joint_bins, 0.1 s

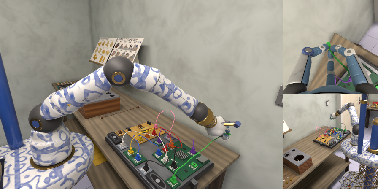R joints 47 51 19 76 54 12 99, 714 -362 184, 78 -14 -61, -60 9 -80, 5, tips 0 -16 147, 7 4 146, -7 4 146. Torso joints 563. Base. Camera 17 -637 588, 57 75 -33, 80 -60 2

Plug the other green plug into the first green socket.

128 128 128 128 128 128 128 0 128 130 128 128 128 128 128 128 128 128 128 128 128
